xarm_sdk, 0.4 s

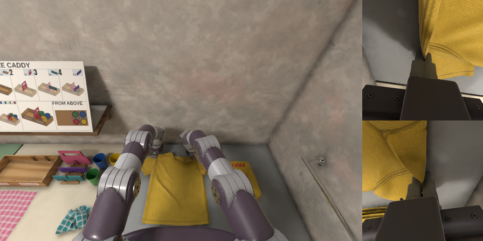R 576 -106 809, 3 -35 -94, 100 0 3, 7. L 588 174 813, 1 21 -98, -100 0 -1, 2. Base. Camera 27 1 1667, 72 0 -70, 0 -100 0
right.set_servo_cartesian([575.5, -105.8, 809.3, 178.1, 20.4, 89.5])
right.set_gripper_position(62)
left.set_servo_cartesian([588.3, 173.9, 812.8, -179.4, 11.8, -89.9])
left.set_gripper_position(22)
base.move(0.0, 0.0, 0.0)

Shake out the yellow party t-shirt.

right.set_servo_cartesian([576.0, -108.3, 809.2, 176.8, 18.7, 84.8])
right.set_gripper_position(45)
left.set_servo_cartesian([588.4, 173.9, 812.8, -179.4, 11.8, -90.0])
left.set_gripper_position(0)
base.move(0.1, 0.0, 0.0)
